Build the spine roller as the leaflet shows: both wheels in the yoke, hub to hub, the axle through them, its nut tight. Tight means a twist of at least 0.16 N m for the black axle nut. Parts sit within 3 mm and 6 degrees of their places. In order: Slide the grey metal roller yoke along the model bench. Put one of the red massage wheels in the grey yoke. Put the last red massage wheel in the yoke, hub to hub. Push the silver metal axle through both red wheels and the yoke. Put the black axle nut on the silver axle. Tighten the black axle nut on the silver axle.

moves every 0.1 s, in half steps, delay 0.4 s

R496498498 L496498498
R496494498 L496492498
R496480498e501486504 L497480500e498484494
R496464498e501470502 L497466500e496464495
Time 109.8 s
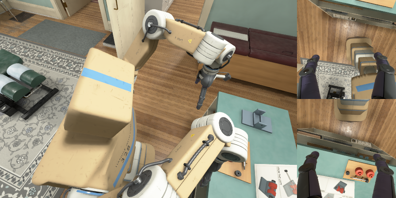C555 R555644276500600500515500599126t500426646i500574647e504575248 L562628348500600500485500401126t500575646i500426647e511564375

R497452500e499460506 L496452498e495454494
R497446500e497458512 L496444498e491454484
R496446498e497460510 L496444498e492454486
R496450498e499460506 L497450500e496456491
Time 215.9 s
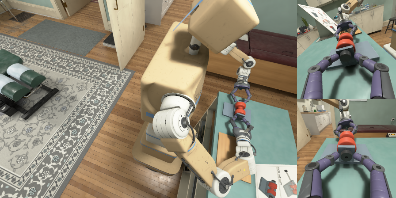C555 R642685343539523589592493461032t500475645i500524646e564648262 L655685376465521409409515538035t500527646i500475646e632636452

R494498499487500468500 L493494500515502531500
R498498501497500492500
R498498501 L496496501500500500500
hold
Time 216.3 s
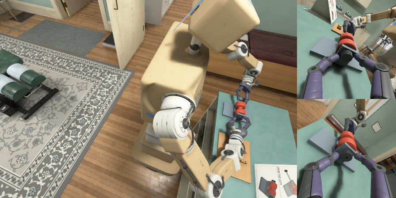C555 R641685343555514582556421476035t500474645i500526646e557651259 L656684376449517416429436530036t500527646i500474646e639632428

hold
hold
hold
hold
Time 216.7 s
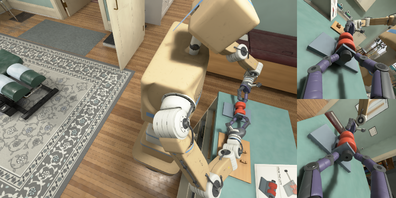C555 R641685343556513582554419477035t500474645i500526646e557652259 L656684376448516416432433530036t500527646i500474646e639632428

Li500501500
R497496500t500511500i500489500 L496496498t500489500i500511500
hold
Rt500502500i500498500 Lt500495500i500504500
Rt500504497i500491496 Lt500495498i500510496
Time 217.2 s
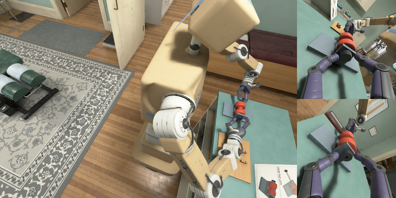C555 R641685343556513582554419477035t500474645i500526646e557652259 L656685376448516416431433530036t500527646i500474646e639632428

Rt500513494i500478490 Lt500487494i500523490
Rt500521491i500469485 Lt500479490i500532483
Ri500471486 L494496499i500531485
Rt500521491i500470486 Lt500479490i500532484
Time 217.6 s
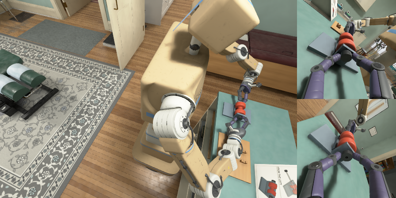C555 R641685343556513582554419477026t500479646i500521647e556652259 L656685376448516416431433530025t500520646i500479647e639632428

R498498497 Lt500479491
hold
R500496497512500526500 L496494501488500474500
R500496497531498567500 L494494499471498432500
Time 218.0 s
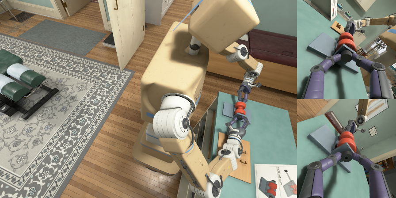C555 R641685343555513582554419477021t500481645i500519645e557652259 L656685375448516416431434530021t500519645i500481646e639632427

R500496497542498593500 L493496500462498409500
R502498496541500598500 L491496501459502406500e480512581
R500498497540500597500 L488496501459502406500e459532601
R500500497541498598500 L491496501457500400500e445542601
R502500499544498602500 L494496502457498396500
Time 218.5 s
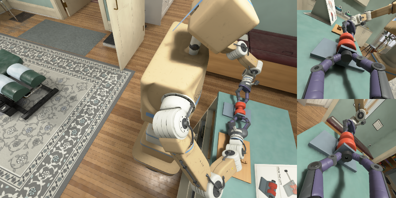C555 R641684343550518585576443467021t500481645i500519645e558651259 L656685375455520413415462536021t500519645i500482646e639630432

R500500497543500604500 L494498502456498394500
R500500497536500587500 L496496501461498412500
R499498498521500549500 L496496501478498452500
hold
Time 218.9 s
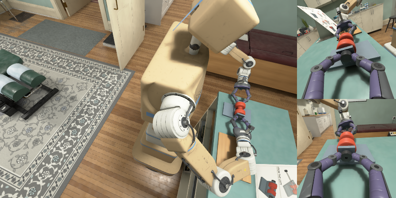C555 R642684343534521592591519462021t500481645i500519645e565648262 L656685375469520407415538536021t500519645i500481646e632636452

hold
L497496500500500500500
hold
hold
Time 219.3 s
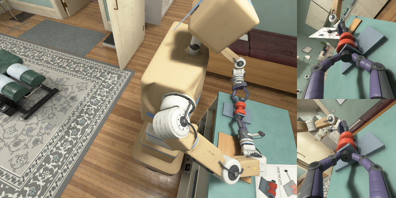C555 R642685343524516596568567471020t500481645i500518645e574644271 L656685376479513403446581523021t500519645i500481646e623641461

hold
hold
R494498499500500500500t500514495i500480492 L496496501499500498500t500486494i500522491
R494498499501498502500t500503499i500495499 Lt500497499i500505499
